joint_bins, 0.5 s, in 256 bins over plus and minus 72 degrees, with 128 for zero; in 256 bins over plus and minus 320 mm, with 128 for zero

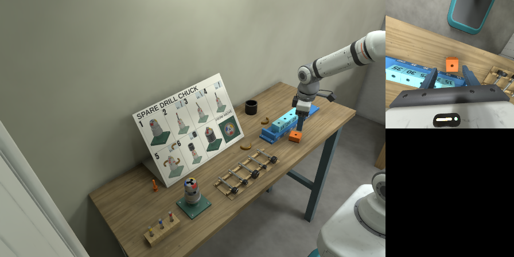R joints 14 8 121 0 51 142, 450 -100 991, 0 0 -100, -40 92 0, 62. Torso joints 456. Base. Camera 2 753 1690, 65 -45 -61, -63 -77 -9

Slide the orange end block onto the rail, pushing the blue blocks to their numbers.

126 129 128 128 127 135 144 128 128 128 128
